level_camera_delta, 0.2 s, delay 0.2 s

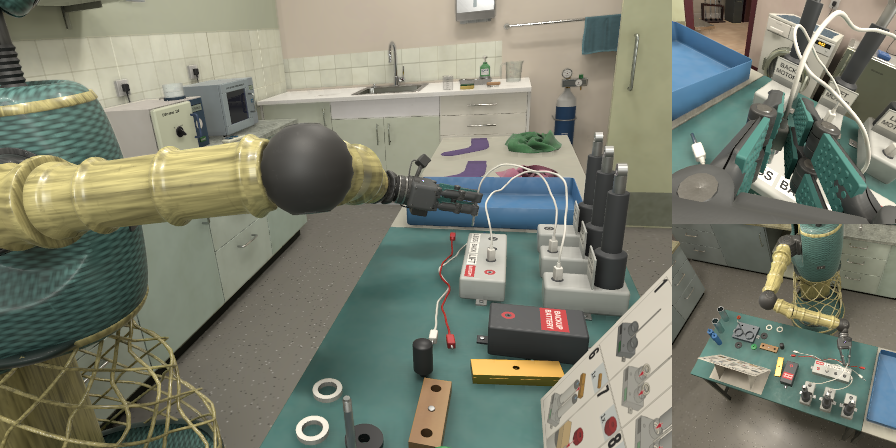R 271 375 1026, 96 27 2, 2 -1 -100, 13. Camera 519, -3 36 93, 100 9 0

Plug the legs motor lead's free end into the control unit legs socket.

R531514500501491482488
